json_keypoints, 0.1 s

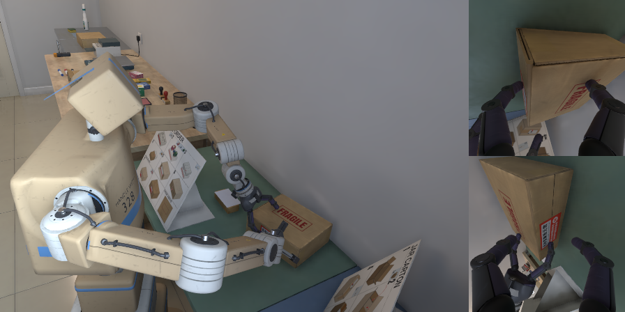R 537 -45 905, 25 75 -61, -56 -41 -72, 92, tips 0 -59 145, 0 50 146. L 534 65 888, 54 -6 -84, 60 73 32, 103, tips 0 72 142, 0 -47 147. Base. Camera 302 -856 1684, 10 86 -50, 100 -8 5
{"right": {"points": [507.3, -135.2, 978.5, 568.2, -22.3, 945.5, 505.4, -67.9, 864.4], "thumb": [0.0, -58.7, 144.8], "index": [0.0, 50.2, 146.5]}, "left": {"points": [469.6, 72.7, 989.4, 570.5, 110.3, 908.3, 497.1, 20.0, 868.4], "thumb": [0.0, 72.2, 142.4], "index": [0.0, -47.4, 146.9]}, "base": [0.0, 0.0, 0.000]}

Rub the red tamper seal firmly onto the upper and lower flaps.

{"right": {"points": [526.0, -124.5, 978.7, 585.5, -12.7, 944.7, 528.7, -56.2, 866.8], "thumb": [0.0, -51.3, 145.7], "index": [0.0, 50.1, 146.9]}, "left": {"points": [469.4, 73.4, 983.6, 563.4, 103.1, 896.5, 497.9, 23.2, 865.4], "thumb": [0.0, 51.2, 146.4], "index": [0.0, -42.7, 147.0]}}
